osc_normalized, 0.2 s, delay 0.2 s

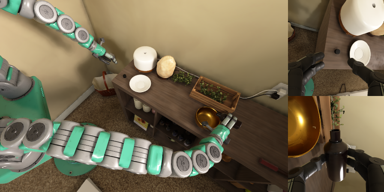R 945 -617 499, 94 19 -27, 25 12 96, 39, tips 0 -28 145, 12 28 146, -12 28 146. L 624 49 520, 46 -15 -88, 44 -82 37, 49, tips 0 34 146, 12 -33 147, -12 -33 147. Camera 487 -600 1127, 25 45 -86, 85 -53 -2

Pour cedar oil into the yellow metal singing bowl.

[-0.009, 0.000, -0.001, 0.135, 0.025, -0.044, 0.62, 0.000, 0.000, 0.000, 0.000, 0.000, 0.000, 0.000, 0.000, 0.000, 0.000, 0.000, 0.000, 0.000, 0.000, 0.000, 0.21, 0.000, 0.000, 0.000, 0.000, 0.000, 0.000, 0.000, 0.000, 0.000]
